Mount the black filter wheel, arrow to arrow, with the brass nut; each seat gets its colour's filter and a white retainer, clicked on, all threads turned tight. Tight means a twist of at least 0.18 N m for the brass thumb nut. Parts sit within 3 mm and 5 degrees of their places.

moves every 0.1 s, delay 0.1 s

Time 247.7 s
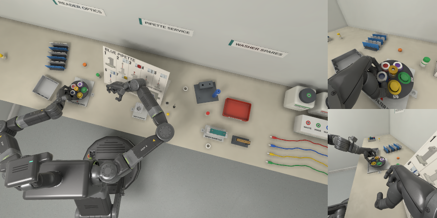C580 R423803326455574451426500568029t516516607i516577607m506543574r490540566l478539560e502767267 L353825338542585532559501419020t516478607i517430608m506455563r490458556l478458551e274790272

Lt500501499i500497499m500501505r500500502l500501501
Lm500500506r500501506l501502505
Lm500500506r500501505l500502504
Li499500500m500500506l501502506
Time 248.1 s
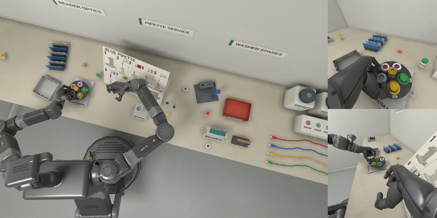C580 R423803326455574451426500568029t516516607i516577607m506543574r490540566l478539560e502767267 L353823338542585532559501419023t516480606i517427608m506456568r490459560l478460554e274789273

Lt501494500i500506500m500501506r500501505l500501505
L499500499t501489500i501510500
Lt500492498i501507497m500500501r500500502l500500501
L499501499t500502500i500501500m500500501r500500501l501500501
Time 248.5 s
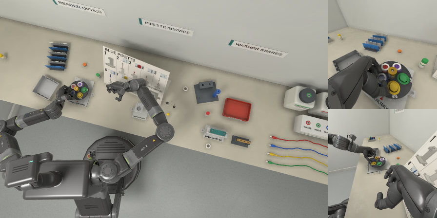C580 R423803326455574451426500568029t516516607i516577607m506543574r490540566l478539560e502767267 L353823338542585532558501419013t517473606i517434608m506457574r490460565l478461559e274789273

Lt500502501i500502501
Lt500501501
L500500500t500497500
L500501499t500495500
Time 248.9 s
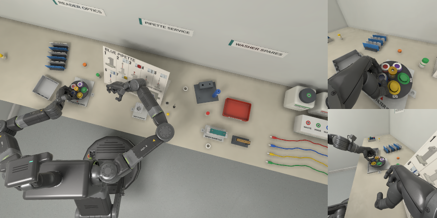C580 R423803326455574451426500568029t516516607i516577607m506543574r490540566l478539560e502767267 L353823338542585532559501419012t517473607i518436608m506457575r490460566l479461560e274790272

L499503499t501489495i502511494m500500498r500500499l500499498
L499507499t500499500i500501500m500500499r500500501l500499500
L499510499t501497498i501504498r500500499l500500499
L500512499t500503502i499494503r500500501l500500501
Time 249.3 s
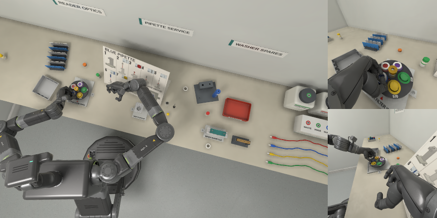C580 R423803326455574451426500568029t516516607i516577607m506543574r490540566l478539560e502767267 L353825338542585532559501419001t518465604i519442605m507457574r490460566l479460559e274790272

L499515499t499504503i499494503
L499517499t498505505i498493504
L499517499t498506505i498493504
L499517499t498507506i498492505
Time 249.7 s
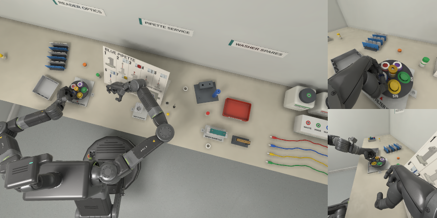C580 R423803325455575451426500568029t516516607i516577607m506543574r490540566l478539560e502767267 L353826338543584533558502419001t519465603i519441605m507457574r490460566l479461560e274791271

L499518500t497509506i498491506
Li497490506
Lt496510507i497489507
Lt495511506
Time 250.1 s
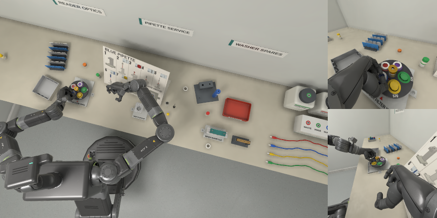C580 R423803325455575451426500568029t516516607i516577607m506543574r490540566l478539560e502767267 L353826338543584534558503419001t519465603i519441605m507457574r490460566l479461560e274791271

Lt497509506i498491506
R499498502 L499517500t497509504i498494505
R499490502 L499510500496500501500t497510505i498491504
R502481501500501500500 L499503500495500501500t497515505i498486504
R516474497500504499500 L499498500t495516504i497482503
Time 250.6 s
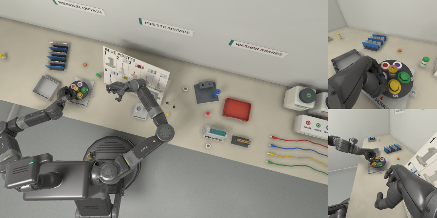C580 R423801325455575451426500568029t516516607i516577607m506543574r490540566l478539560e502766267 L353825338542585532558501419003t519466604i519440605m507457574r490460566l479461560e274791271

R533472491501508499500 L500493499t496516503i498484502
R549476485502512498500 L500488498t496513501i498490500
R556484481502514498500 L501481497t498507500i499497500
R559492481502515498500 L500473498t501501499i500501500e499486506
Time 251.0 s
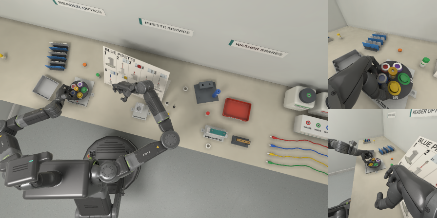C580 R437792323451576458435500576029t516516607i516577607m506543574r490540566l478539560e508762258 L353823338542586530558499419030t515485608i516422608m506457574r490460566l479461560e275790273

R558496482501515498500 L496467498500502499500t501498499i500501500
R558498484501516497500 L481463495501506497500i500501500
R558499485502517497500 L464465489502511495500
R559498489502518496500 L448472484503515493500
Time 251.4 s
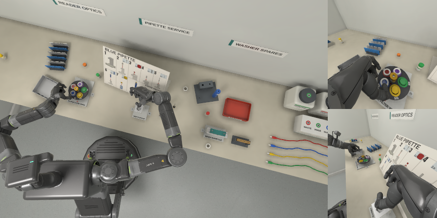C580 R460791317445578471453500588029t516516607i516577607m506543574r490540566l478539560e516759238 L350810336545585528554499416029t516484607i516423608m506457574r490460566l479461560e271784272

R559498492501519496500 L442483480503517493500
R558498499501520496500 L443492480503517493500
R560500505501520496500 L447496482503515493500
R559500512501520495500 L455498486502511494500
